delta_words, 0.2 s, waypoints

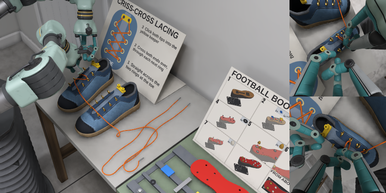R -255 877 1058, 22 91 35, -49 42 -77, 7, tips 0 24 114, 5 1 144, -5 1 144. L -231 857 1102, -4 89 -45, -67 -36 -65, 21, tips 0 -28 101, 12 -7 147, -12 -7 147. Base. Camera 1000, 0 70 72, 100 0 0

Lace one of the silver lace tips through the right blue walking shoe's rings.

R right 4 down 7 away 4 tipnear 5 cw 2 tipleft 2 open 1t500500497i489501493m510500494 L right 4 down 2 tipaway 6 ccw 1 tipleft 8 open 1t500500501i500499500m500500500 B500501500
